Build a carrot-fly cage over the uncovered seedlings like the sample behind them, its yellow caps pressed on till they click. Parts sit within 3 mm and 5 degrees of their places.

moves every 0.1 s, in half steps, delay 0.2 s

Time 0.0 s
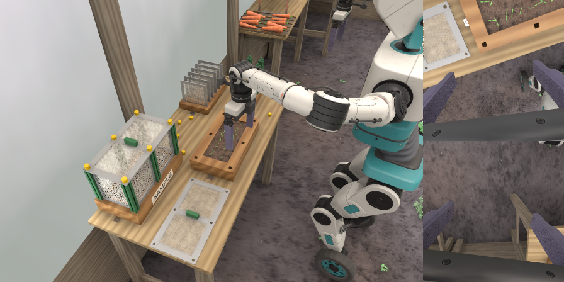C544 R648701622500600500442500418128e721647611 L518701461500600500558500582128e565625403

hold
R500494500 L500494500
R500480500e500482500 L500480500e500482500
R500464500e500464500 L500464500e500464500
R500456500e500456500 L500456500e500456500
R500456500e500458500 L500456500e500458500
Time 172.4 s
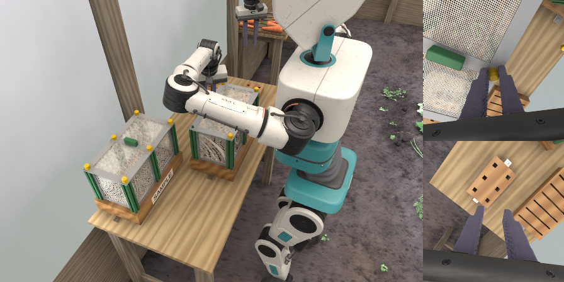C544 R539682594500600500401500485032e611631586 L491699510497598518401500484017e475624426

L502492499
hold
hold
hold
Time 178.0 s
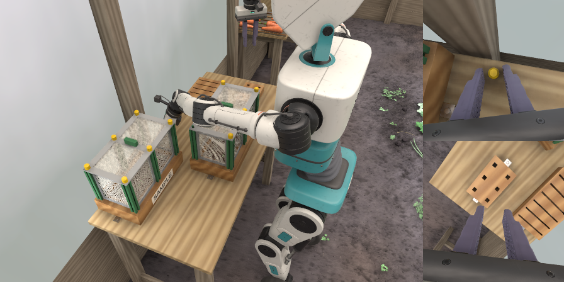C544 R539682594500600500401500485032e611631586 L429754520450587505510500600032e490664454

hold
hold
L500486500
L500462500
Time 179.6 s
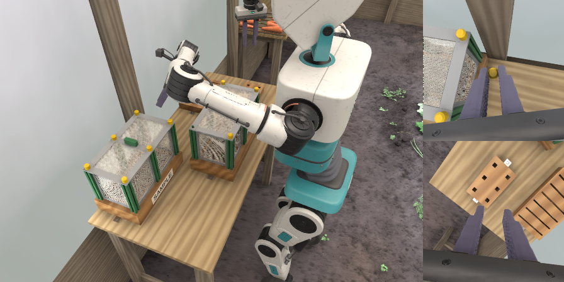C544 R539682594500600500401500485032e611631586 L444694506450586506510499599016e478621431

L593496408
L592502411
L577504424e505480458
L553508447
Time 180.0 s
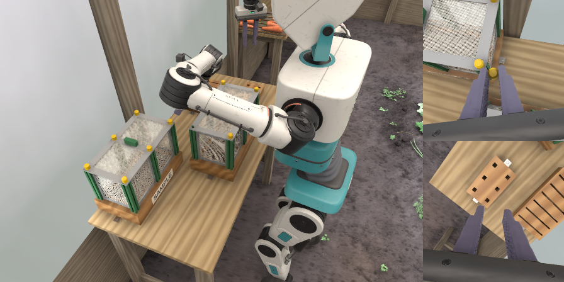C544 R539682594500600500401500485032e611631586 L464690486449586506510499599016e477613415

L532508469
L514506488
hold
hold
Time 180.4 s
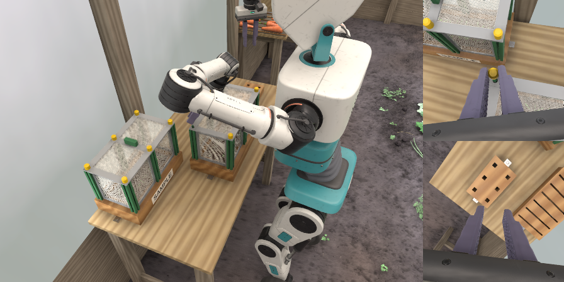C544 R539682594500600500401500485032e611631586 L474691476450586505510500599016e477610408

hold
L504506499
L509514499
L507516500
L503516501
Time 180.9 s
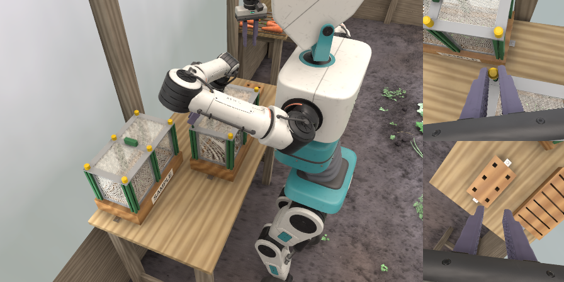C544 R539682594500600500401500485032e611631586 L474692476450587505510500600016e477610408

L502516499
L500516500
L500518500
L500524500
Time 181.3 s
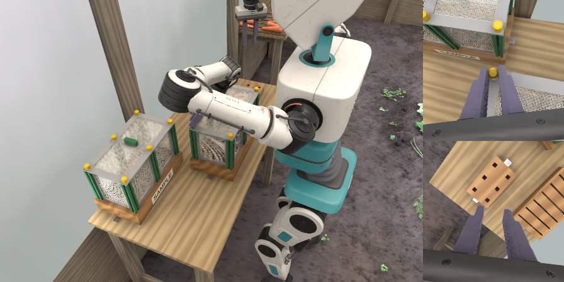C544 R539682594500600500401500485032e611631586 L475695476450587505510500600016e477611410

L500526500
L503532498
L502534499
hold
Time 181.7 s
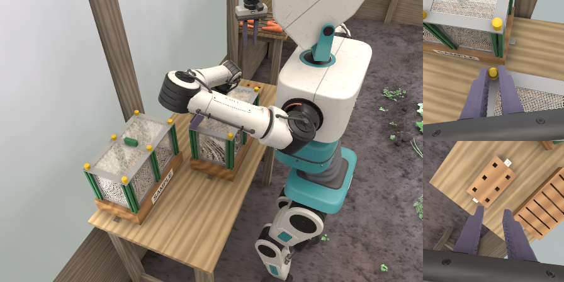C544 R539682594500600500401500485032e611631586 L475698476449586505510500600016e476613411

hold
L501516497
L501500497
L499496498
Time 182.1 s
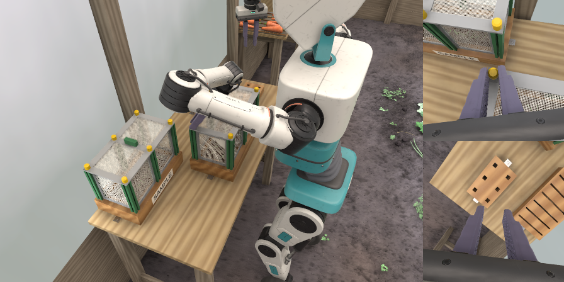C544 R539682594500600500401500485032e611631586 L475698476448585505510500600016e476613412

L500494500
L502494499
L500494500
hold
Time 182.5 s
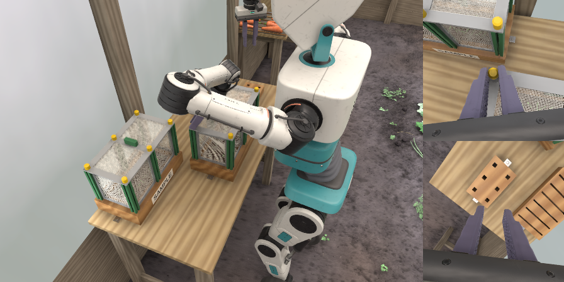C544 R539682594500600500401500485032e611631586 L475698476450587505510500600016e476613410

hold
L500504500
L500508500
L502506499
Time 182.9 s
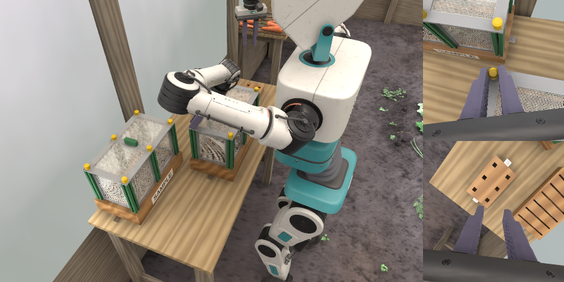C544 R539682594500600500401500485032e611631586 L475697476450587505510500600016e476613410

hold
hold
hold
L500504500499500498534
hold
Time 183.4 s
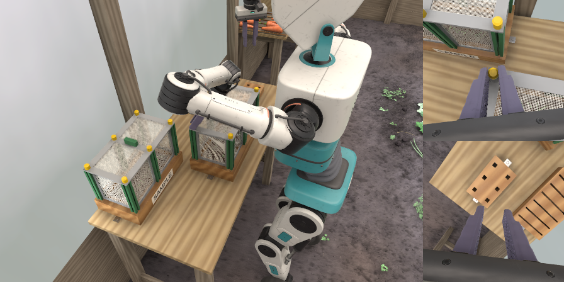C544 R539682594500600500401500485032e611631586 L475698476450586505510500600016e476613410

hold
hold
hold
hold
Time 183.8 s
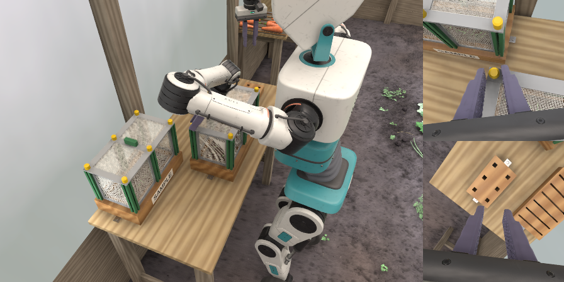C544 R539682594500600500401500485032e611631586 L475698476450587505510500600037e476613411

L501492502
L503470501
L508440490499500496500e514468471
L519416470499500488500e520460443
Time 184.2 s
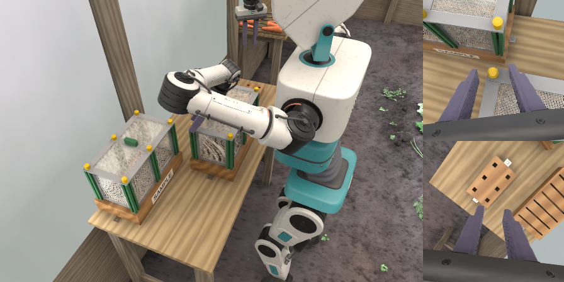C544 R539682594500600500401500485032e611631586 L475696476450587505510500600050e476613410

L533410449498500479500
L545424431497500471500
L546446433497500471500
L536464447497498478500
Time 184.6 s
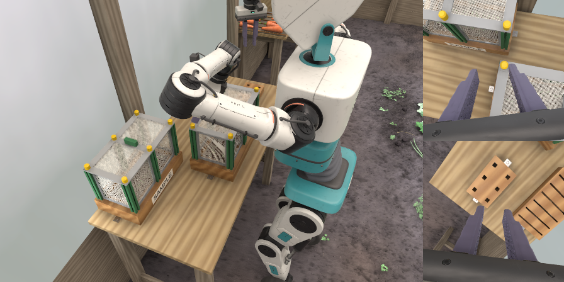C544 R539682594500600500401500485032e611631586 L481679468460592504510500599050e480606398

L524480467495498486500
hold
L501500497499500498500
hold
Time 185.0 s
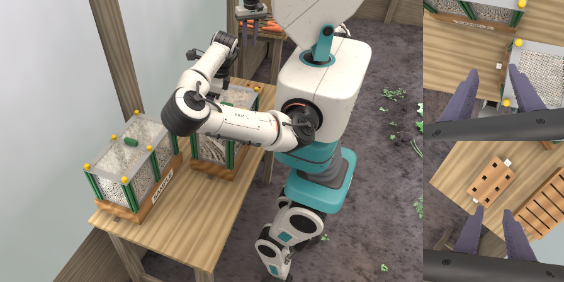C544 R539682594500600500401500485032e611631586 L488672458474597503510500600050e482607385

hold
hold
hold
hold
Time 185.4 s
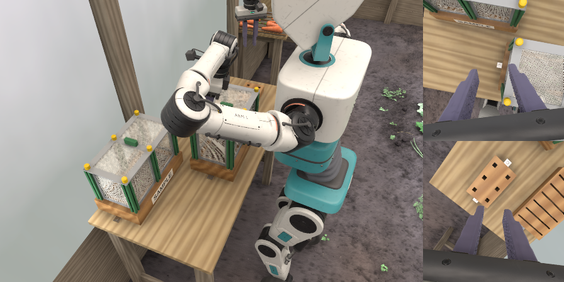C544 R539682594500600500401500485032e611631586 L487672458474597503510500600050e482607385

hold
hold
hold
hold
